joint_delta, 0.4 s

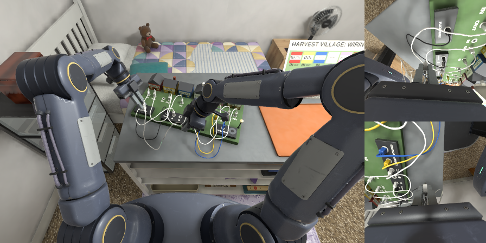R joints -20 27 1 111 5 38 -66, 403 -11 152, 5 41 -91, -99 12 0, 11. L joints -7 46 -19 68 18 84 -131, 522 179 151, -26 -43 -86, 86 -51 0, 11. Torso joints 540. Base. Head 0 54. Camera 37 0 698, 58 0 -81, 0 -100 0

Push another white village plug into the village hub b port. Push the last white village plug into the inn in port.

R574584559379531566372489 L501575506374567482658489 B500500500
